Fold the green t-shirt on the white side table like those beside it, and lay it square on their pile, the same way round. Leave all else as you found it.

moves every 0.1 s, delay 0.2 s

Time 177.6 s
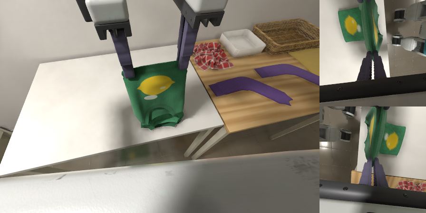C558 R515561312500600500479500598006e586512296 L481561305500600500521500402006e410506283 E495558

R505504487 L505504487
R505505485 L505505486
R505506485 L505506486
R505507485 L505507486
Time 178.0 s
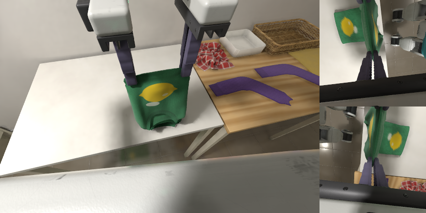C558 R517563306500600500480500598006e589513295 L483563300500600500520500402006e410506283 E495558

R505508486 L505508486
R504509486 L505508486
R504510486 L504510486
R505511487 L504512486
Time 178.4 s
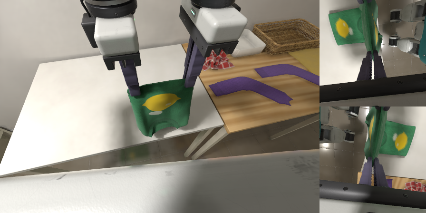C558 R519566300500600500480500598006e592515294 L485566293500600500520500402006e411506283 E495558

R505513488 L504513487e502500501
R504514489 L504513489
R503514492 L503513492
R502513494 L502514495
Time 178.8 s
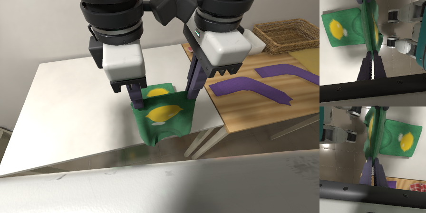C558 R520572294500600500480500598006e595517294 L487572288500600500520500402006e412507284 E495558

R501513496e503502499 L501513497
R500512498 L501512497
R500511499 L500511498
R500510499 L500510499
